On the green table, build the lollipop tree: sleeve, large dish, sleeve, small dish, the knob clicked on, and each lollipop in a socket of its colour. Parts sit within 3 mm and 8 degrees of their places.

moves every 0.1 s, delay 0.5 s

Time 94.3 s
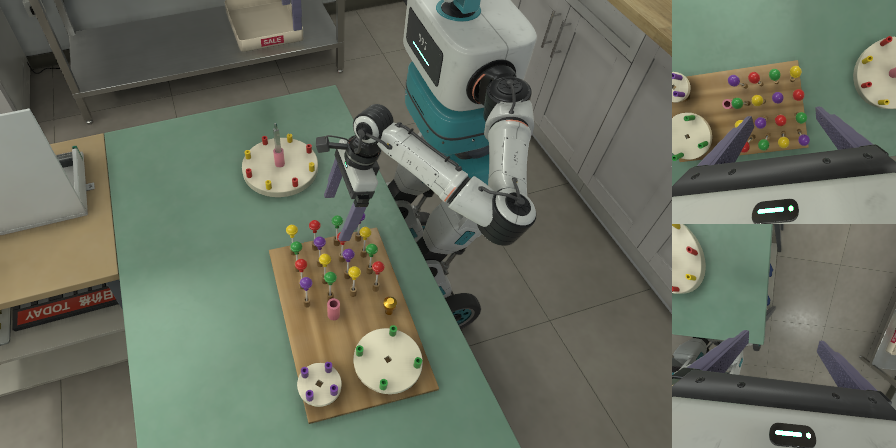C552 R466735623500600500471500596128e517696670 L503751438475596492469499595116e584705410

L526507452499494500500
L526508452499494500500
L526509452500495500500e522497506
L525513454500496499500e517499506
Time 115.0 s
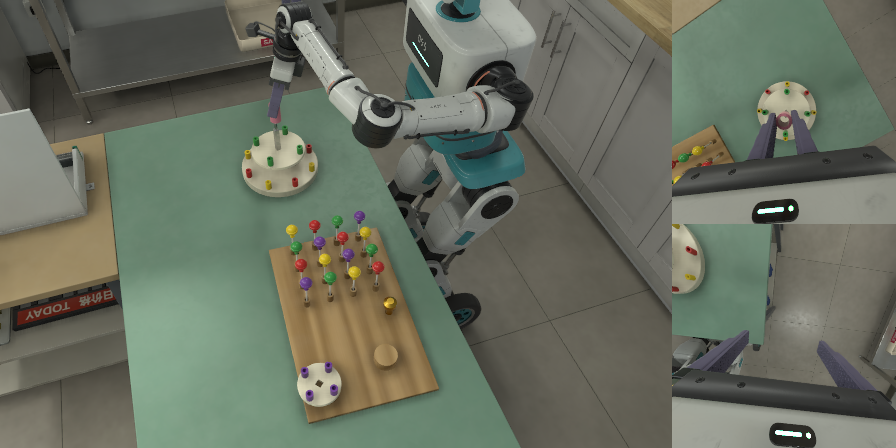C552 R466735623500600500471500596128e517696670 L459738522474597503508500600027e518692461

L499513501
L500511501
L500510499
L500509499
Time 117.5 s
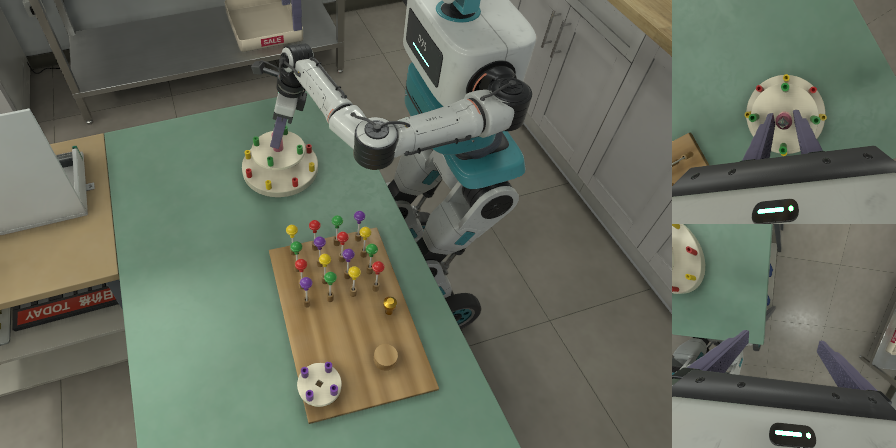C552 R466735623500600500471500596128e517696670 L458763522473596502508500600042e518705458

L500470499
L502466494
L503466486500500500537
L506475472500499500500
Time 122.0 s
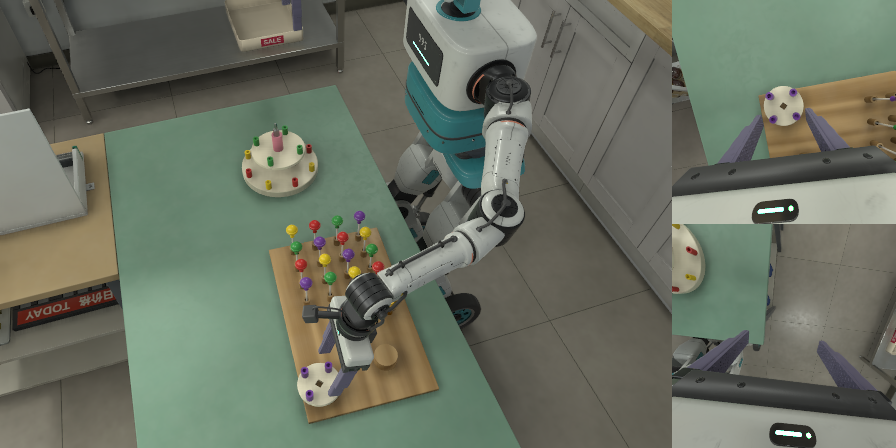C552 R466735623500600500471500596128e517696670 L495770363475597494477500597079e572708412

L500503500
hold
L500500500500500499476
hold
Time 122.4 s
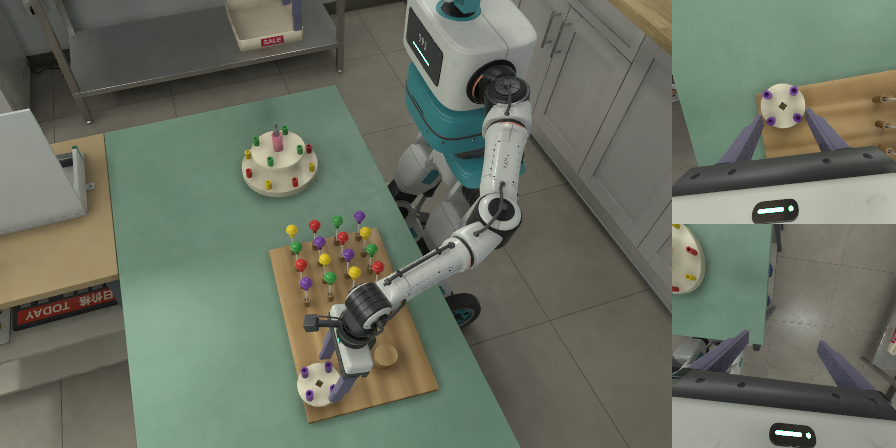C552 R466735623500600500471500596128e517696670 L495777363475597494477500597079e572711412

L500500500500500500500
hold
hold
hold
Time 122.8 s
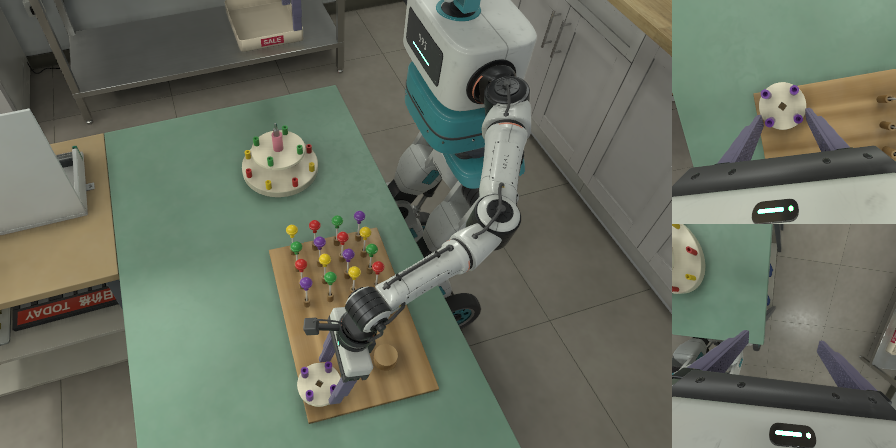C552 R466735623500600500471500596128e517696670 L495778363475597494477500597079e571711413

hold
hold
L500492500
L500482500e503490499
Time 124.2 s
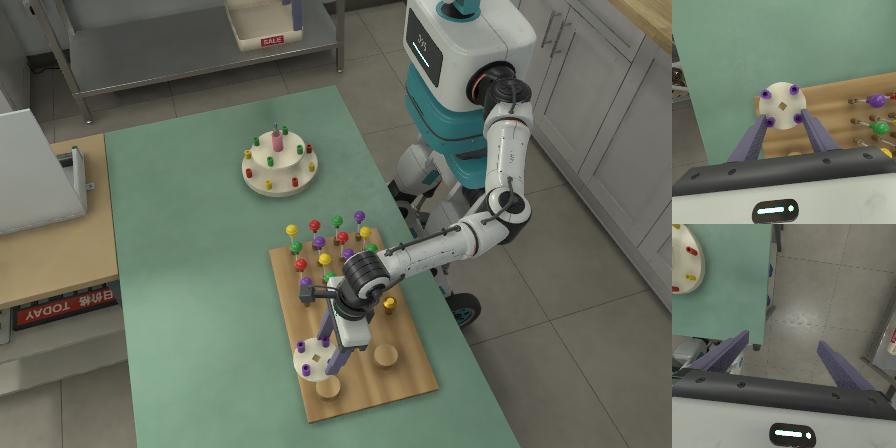C552 R466735623500600500471500596128e517696670 L492756376475597493478501598064e577704411

L489494552501505500500e491498502
L489493552501506500500e488498502
L490492552501507500500e486498503
L490492551501506500500e483498504
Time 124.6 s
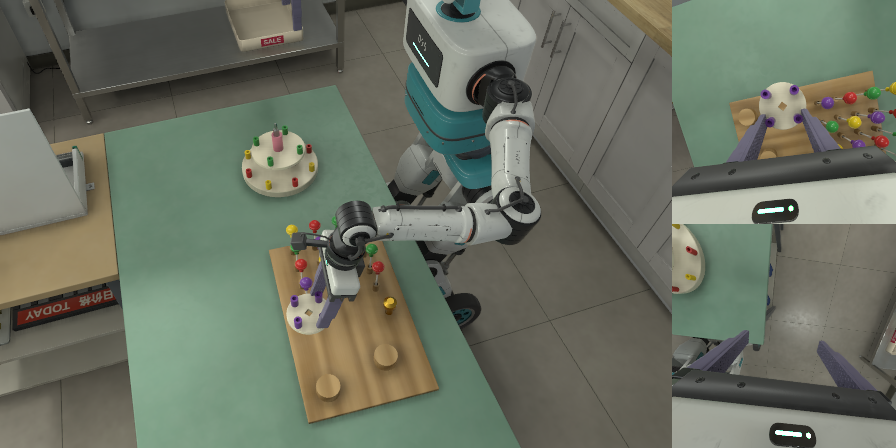C552 R466735623500600500471500596128e517696670 L488752398475597495484501599064e578704411

L489493551501506500500e478497506
L489493552500507500500e477495507
L490492552500507500500
L490492551501507500500
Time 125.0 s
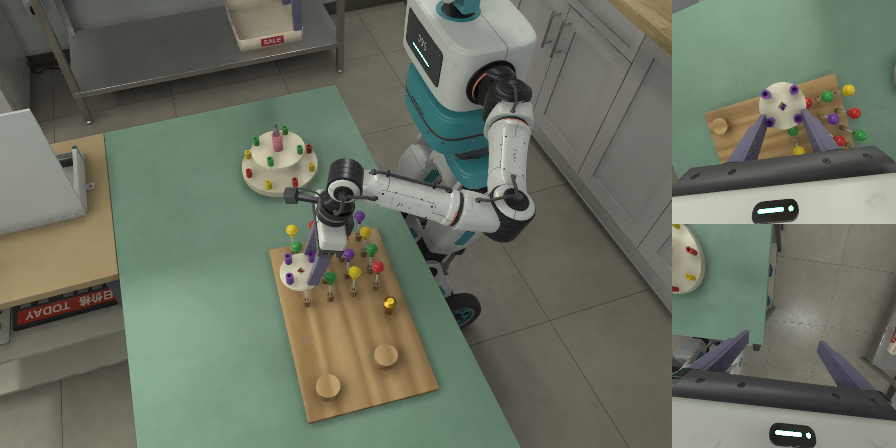C552 R466735623500600500471500596128e517696670 L484749421474597498493501600064e573703412

L490493551501506500500
L490493551500506500500
L490492552500506500500
L490492552501506500500
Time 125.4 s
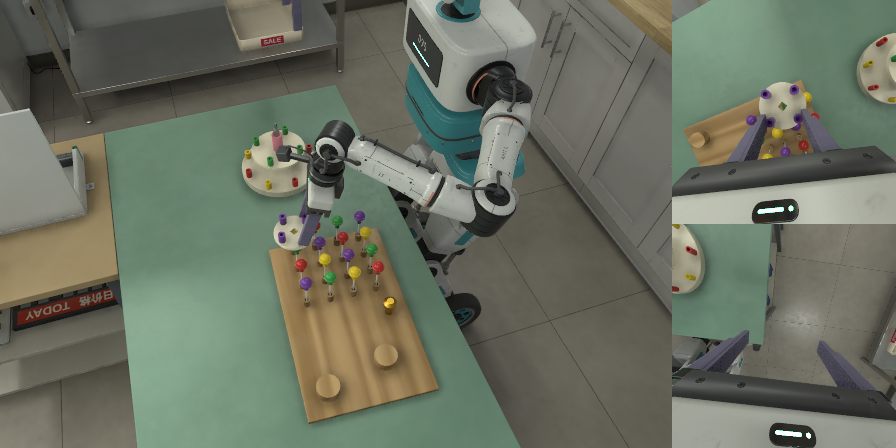C552 R466735623500600500471500596128e517696670 L480746441474597500501501600064e563701415

L489493551501506500500e470492522
L489493551500505501500e471490524
L490492551500504501500e471492527
L490492551501504500500e472491530
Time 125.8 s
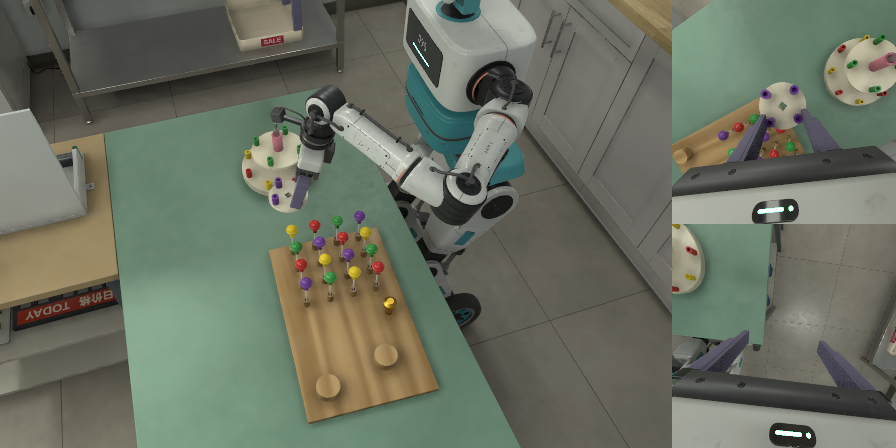C552 R466735623500600500471500596128e517696670 L475742467475597502512501599064e549699422

L490494551501504500500
L490496551500503501500
L490500548500502501500
L491506542
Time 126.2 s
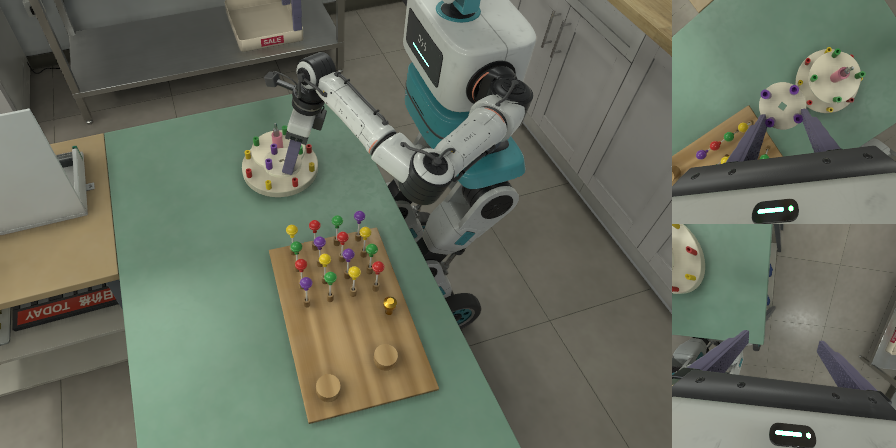C552 R466735623500600500471500596128e517696670 L471740487475597504519501598064e535695433

L494511528501501500500
L498513514
L499509505
L500503501
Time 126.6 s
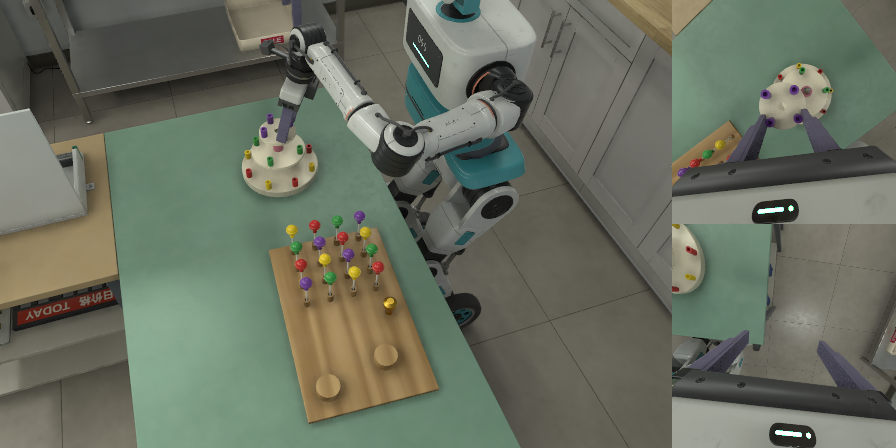C552 R466735623500600500471500596128e517696670 L466738512475597506524501597064e524692449

hold
hold
L500505499500501500500
L500510500499501500500
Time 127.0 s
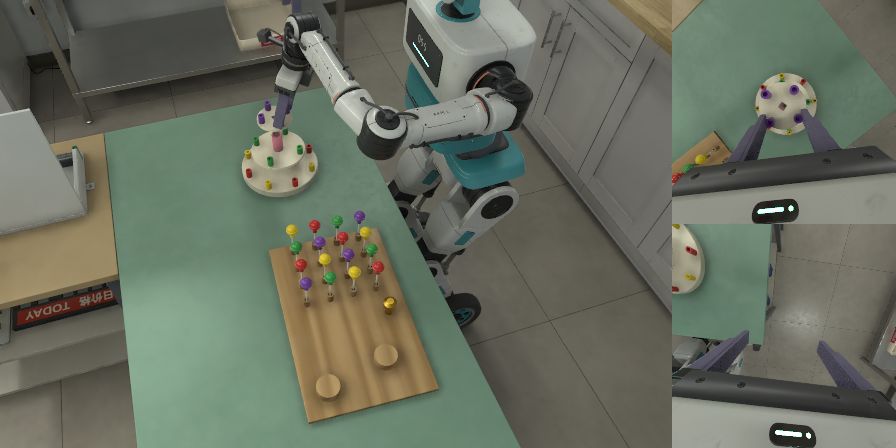C552 R466735623500600500471500596128e517696670 L464742520475597506525500597064e520695455

L501512500
L500511500
L500509499
L500508500
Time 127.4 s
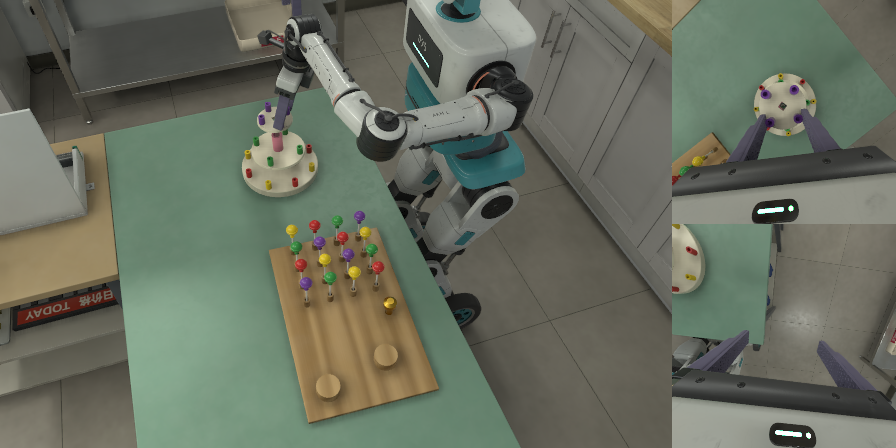C552 R466735623500600500471500596128e517696670 L464743520475597507525500597064e520695454

L500507500
L500507500
L500508500
L500508500
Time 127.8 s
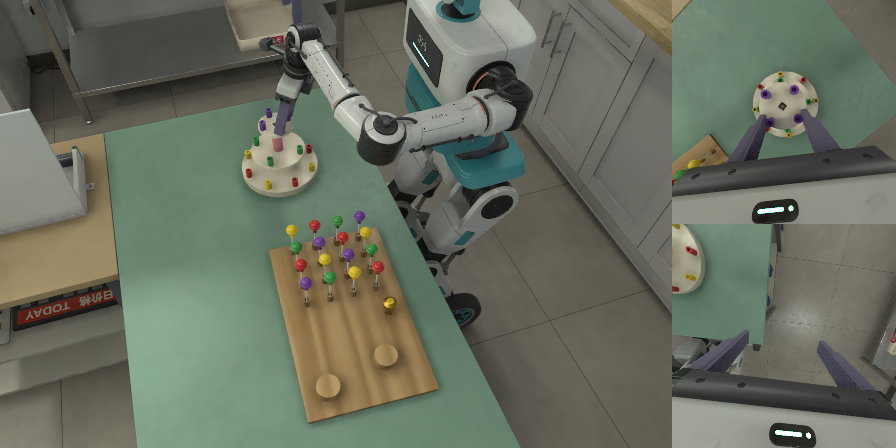C552 R466735623500600500471500596128e517696670 L465748520475597506526501597064e520698454

L500508500
L500506500
L500503500
L500501500
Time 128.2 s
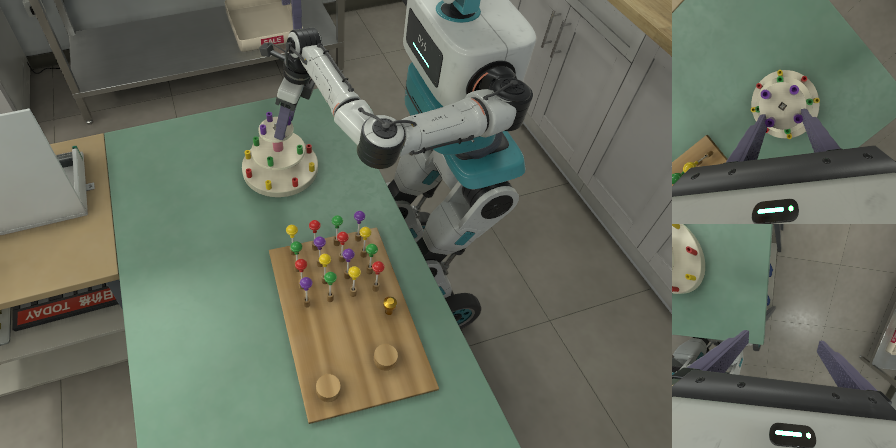C552 R466735623500600500471500596128e517696670 L464752520475597506526501597064e520700454

hold
hold
L500500500500500500515
hold
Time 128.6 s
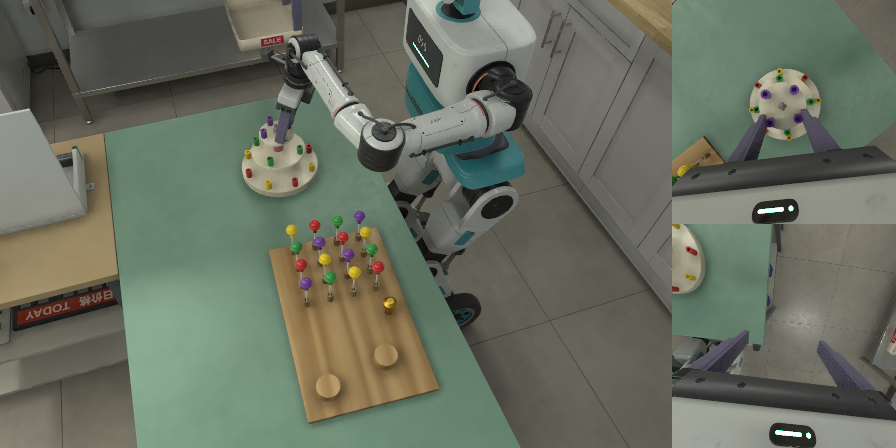C552 R466735623500600500471500596128e517696670 L464754520475597506526501597064e520701453

hold
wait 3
L500498500
L500492500e501492499
L500485500
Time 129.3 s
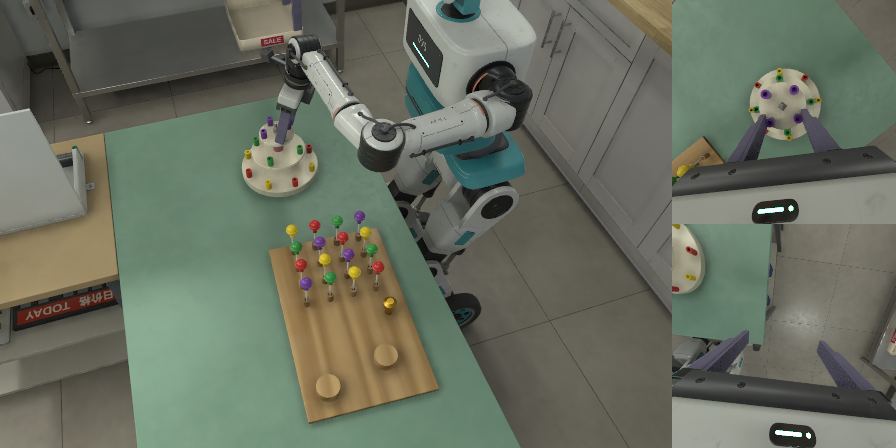C552 R466735623500600500471500596128e517696670 L464754520475597506526501597078e520701453

L502479496
L506476490
L514481477500498500500
L521490463500495500465
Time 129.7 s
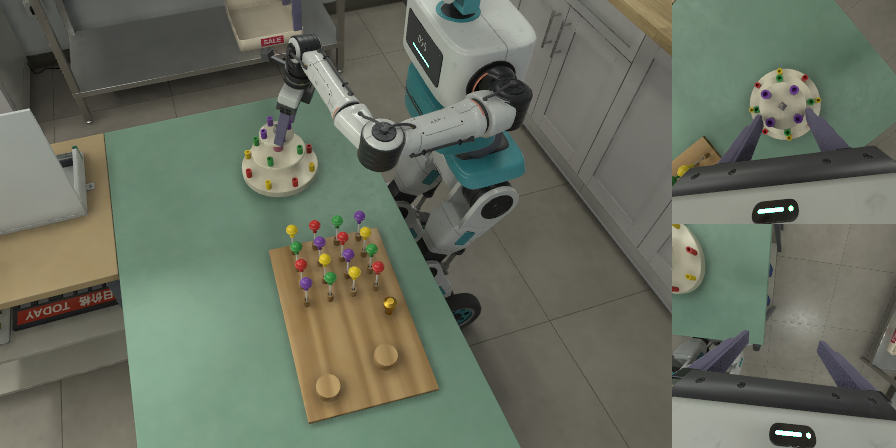C552 R466735623500600500471500596128e517696670 L464752520475597506526501597079e520700453

L525498455500492500500
L526504452500490499500
L527507452500488499500e534504462
L527508451500486499500e536502466
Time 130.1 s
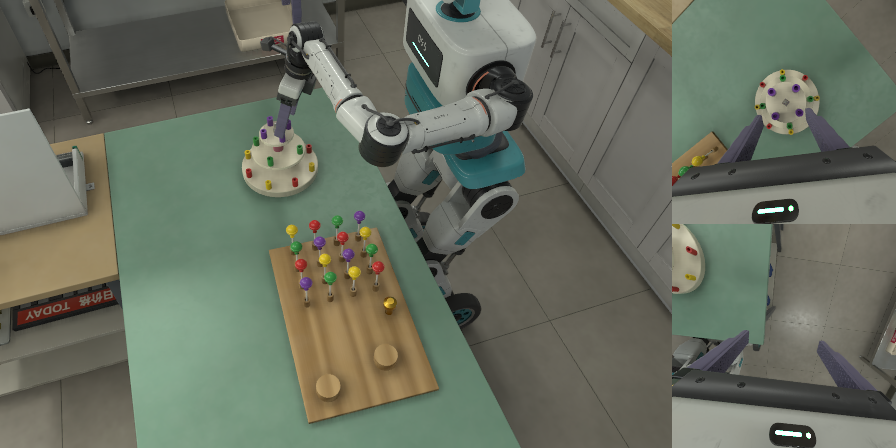C552 R466735623500600500471500596128e517696670 L469743513475597505524501597079e523695449

L527507451500484499500
L527507452500482499500
L527507453499481500500
L526508454499482500500
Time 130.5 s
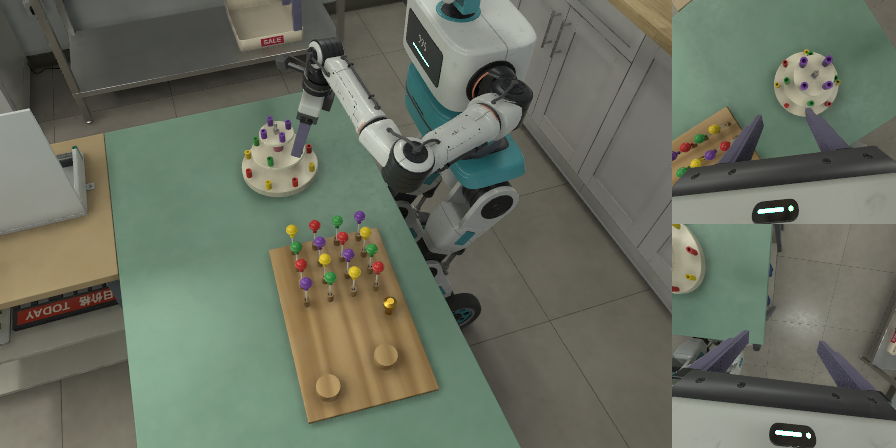C552 R466735623500600500471500596128e517696670 L479744494474597502510500600062e536697432

L525507454500482499500
L525507455500481499500
L526507455500481499500e542500488
L526507454499482500500
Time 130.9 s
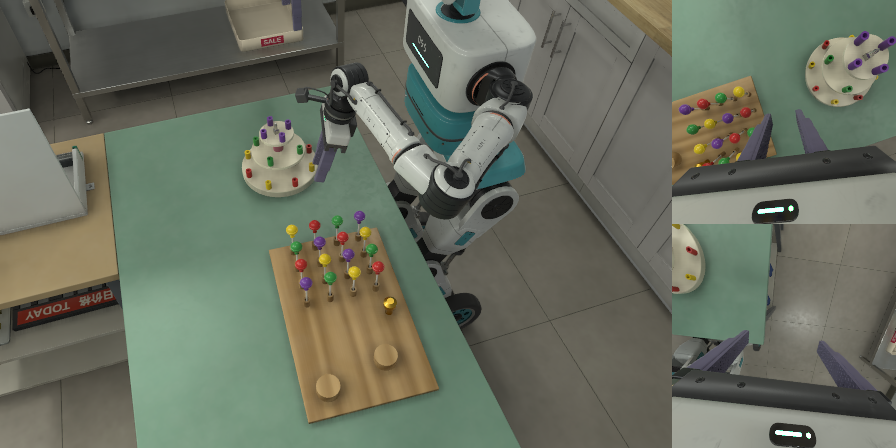C552 R466735623500600500471500596128e517696670 L491748473474596496483500599044e554700419

L527507453499482500500
L527507452500482499500
L527507452500484499500
L527508452499486500500
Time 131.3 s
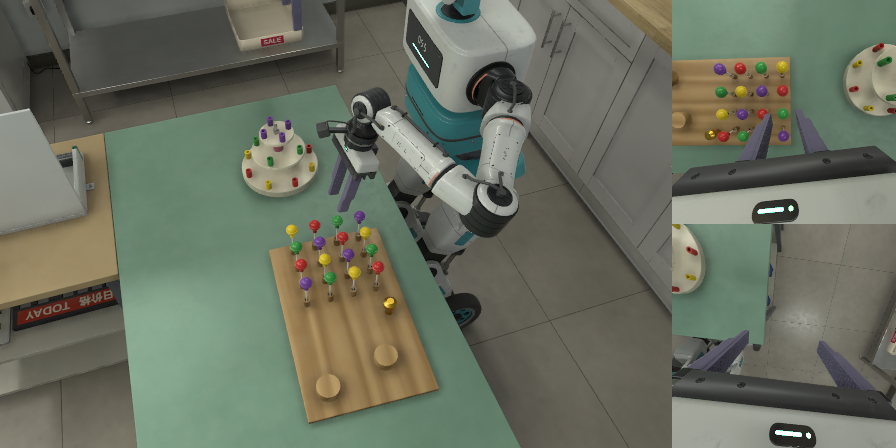C552 R466735623500600500471500596128e517696670 L503751450477597488453500588044e573702412

L527511453499487500500
L527515455500489500500
L523523461500492500500
L518528469499495500500
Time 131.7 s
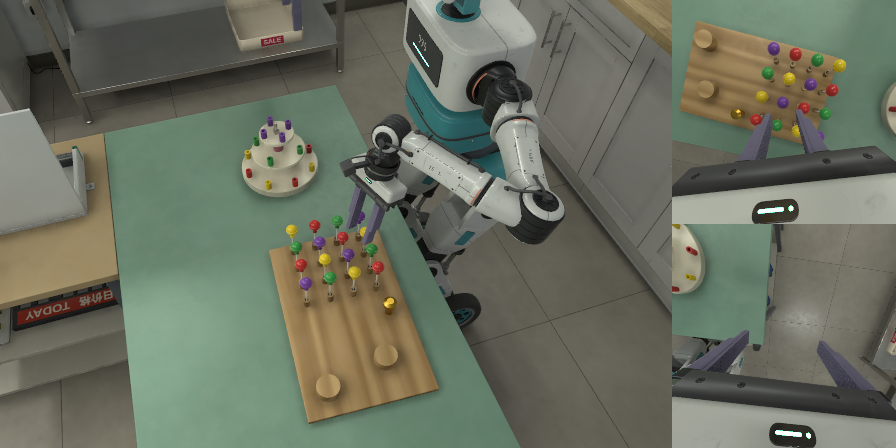C552 R466735623500600500471500596128e517696670 L514754432481597483434500575044e593703410

L510527482
L503521493
L501511499
L500503500
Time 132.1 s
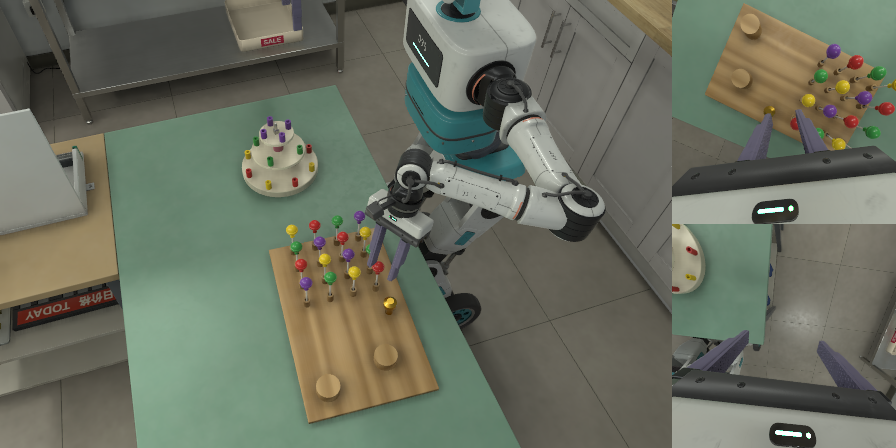C552 R466735623500600500471500596128e517696670 L526763410484597480422500563044e610703412

hold
hold
L500506500501499500500
L500512500
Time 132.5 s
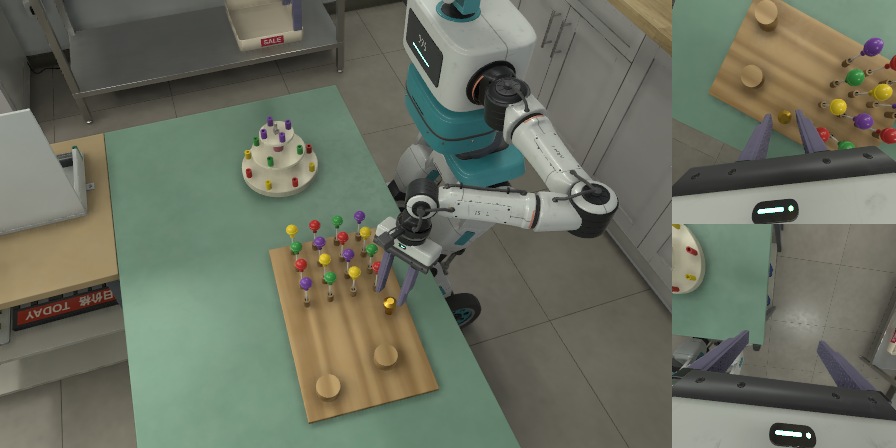C552 R466735623500600500471500596128e517696670 L528770407484596479422500562044e613703413

L500516500
L499517500
L500517500
L500514500
L500508500
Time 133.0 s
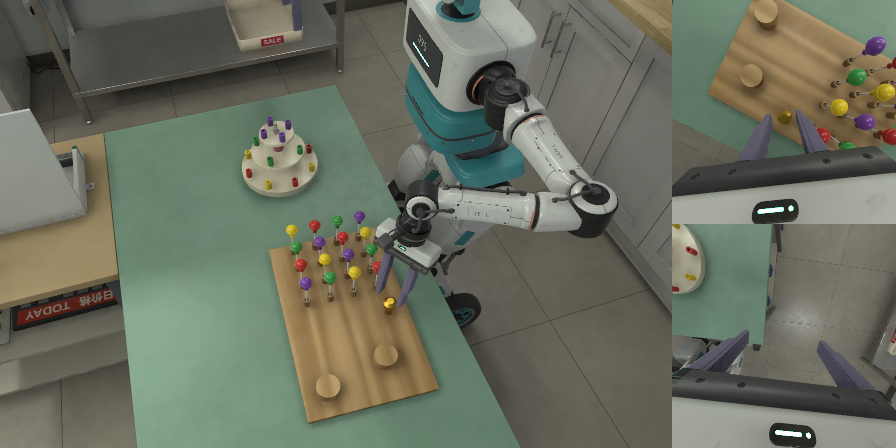C552 R466735623500600500471500596128e517696670 L528772407484597480421500561044e613703413

hold
L500500500
L500500500500500500472
hold
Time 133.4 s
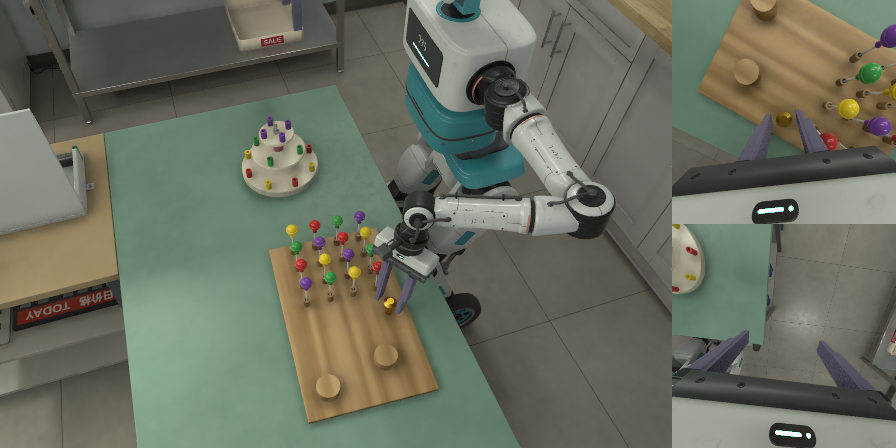C552 R466735623500600500471500596128e517696670 L528779407484597480421500561044e612703413

hold
hold
hold
hold
hold
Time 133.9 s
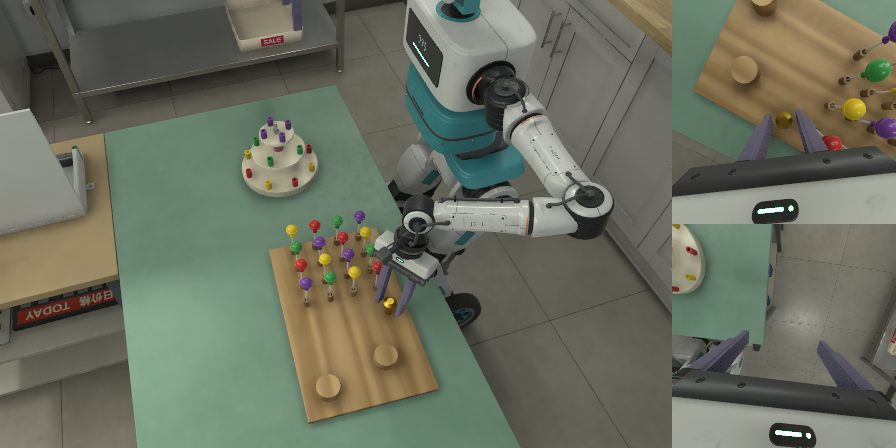C552 R466735623500600500471500596128e517696670 L528781407484597480421500561043e612703413

hold
L500491500
L500481500
L500468499
L500457500
L498453504
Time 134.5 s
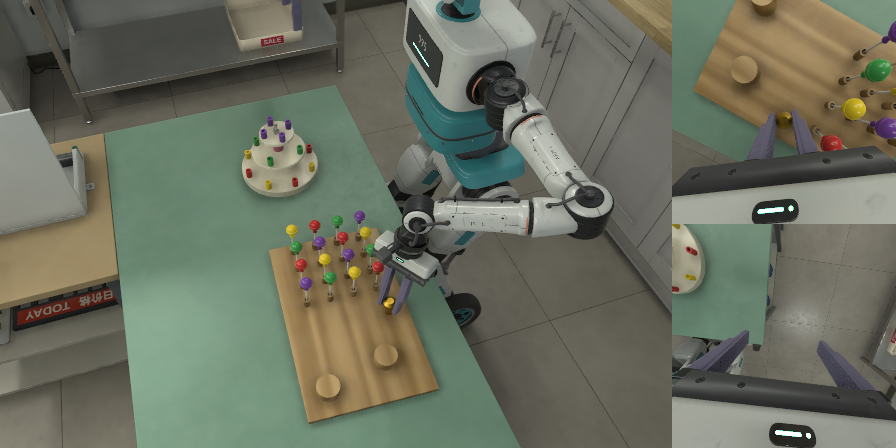C552 R466735623500600500471500596128e517696670 L528781407484597480421500561028e612703413

L494455509500501499500
L486462521500503499500
L479470533500504500500
Re500500499 L474480541500507500500e461497493
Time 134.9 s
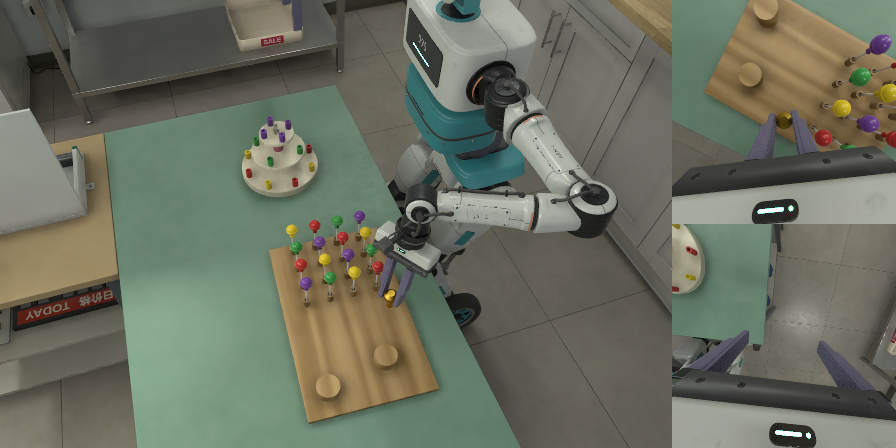C552 R466735623500600500471500596128e517696670 L528764407484597480421499561028e613702413

L472487545500509500500
L471490546500511500500
L472493547501512500500
L471493547501513500500
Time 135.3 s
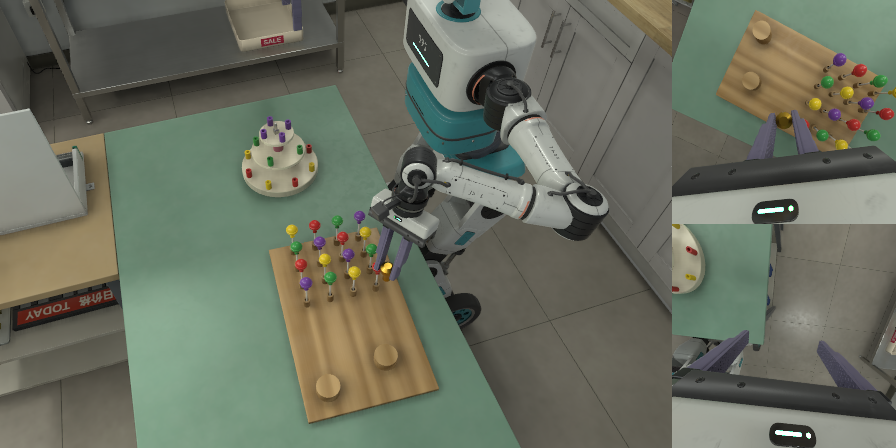C552 R466735623500600500471500596128e517696670 L521749418483597481424500565028e604703411

L471493546500515500500e455492507
L471492547500516501500e456493510
L471492547501516501500e457494513
L471493547501516500500
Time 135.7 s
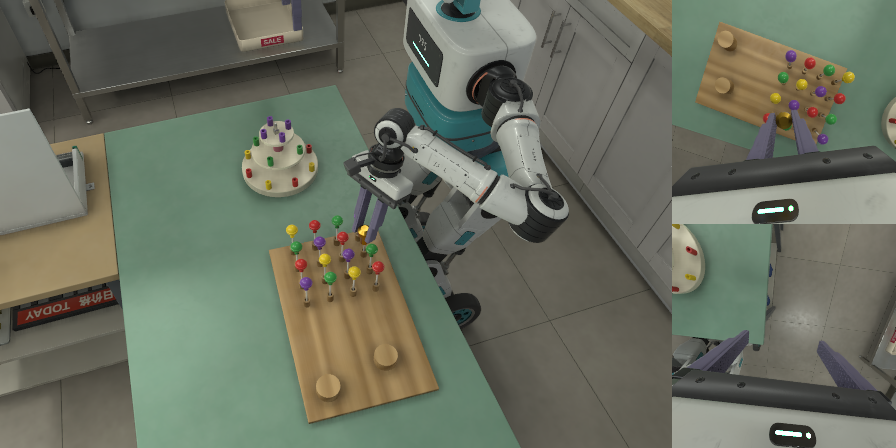C552 R466735623500600500471500596128e517696670 L510745436481597483435500576028e584701410

L471492546500516500500
L472492547500516501500
L472492547501516501500
L472493546501515501500
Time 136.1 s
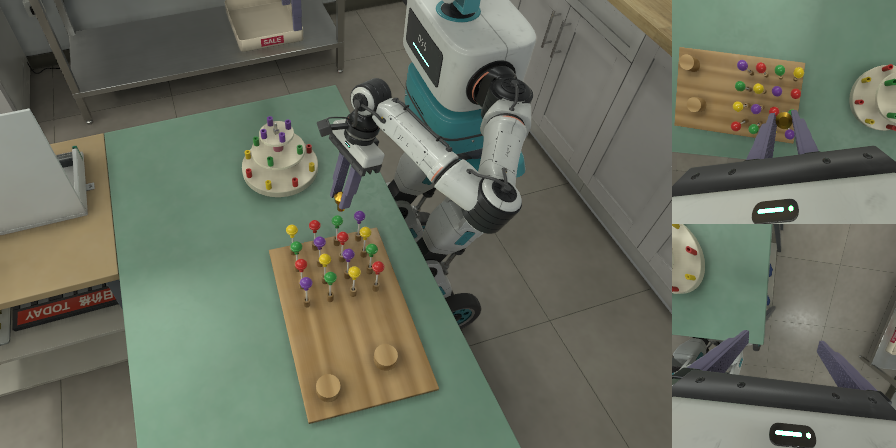C552 R466735623500600500471500596128e517696670 L497742457477597488454500589028e563698415

L471493546501514501500e466492530
L471492547500513501500e468489533
L472492547500512501500
L472493547500510501500
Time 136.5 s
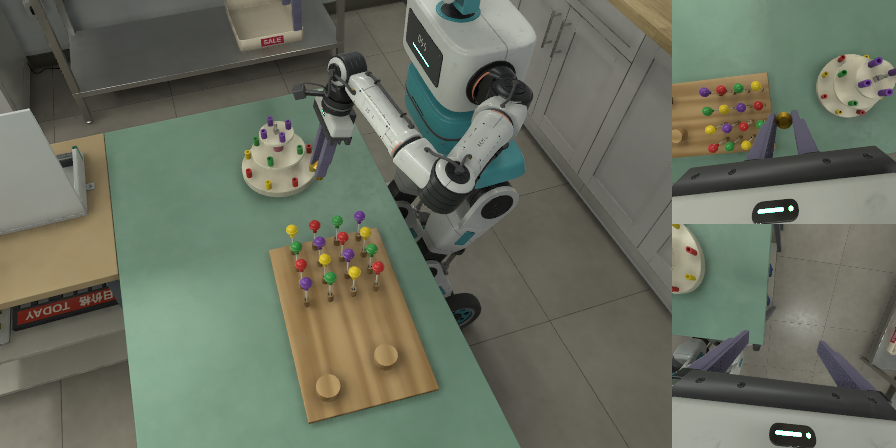C552 R466735623500600500471500596128e517696670 L485738478476597494477500597028e544696425

L472495546501508501500
L473500543501506501500
L476505538500505501500
L484511526
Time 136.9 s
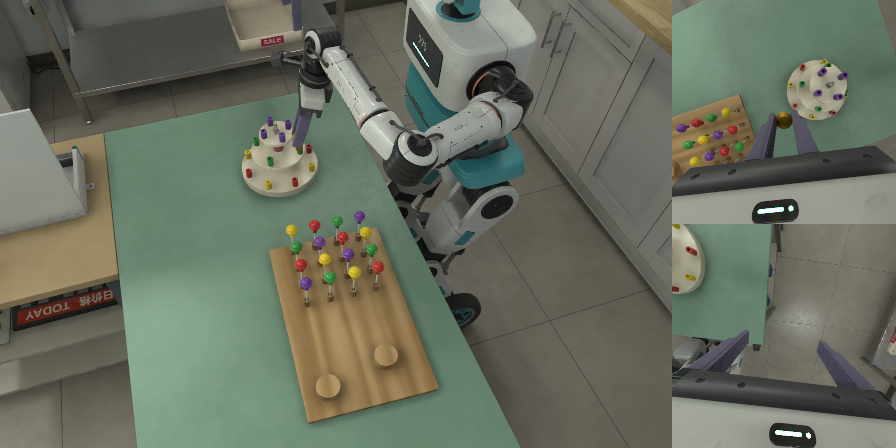C552 R466735623500600500471500596128e517696670 L472735499475597499497500600028e530692440

L491514513
L497509504
hold
hold
